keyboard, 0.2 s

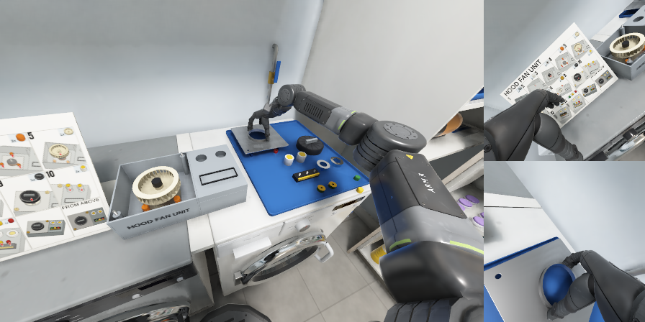R 93 386 614, 0 100 0, -68 -1 73, 89, tips 15 -5 125, 24 99 126, 6 99 125, -10 41 57, -22 41 52. L -488 240 24, 0 100 0, 25 0 -97, 96, tips 15 12 123, 21 -106 124, 4 -106 125, -13 -107 122, -28 -104 102. Base. Head -20 35. Camera 444, 3 67 74, 100 -5 0

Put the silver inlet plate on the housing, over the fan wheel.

R> a6 r31 s7 x14 ring 0 1 -1
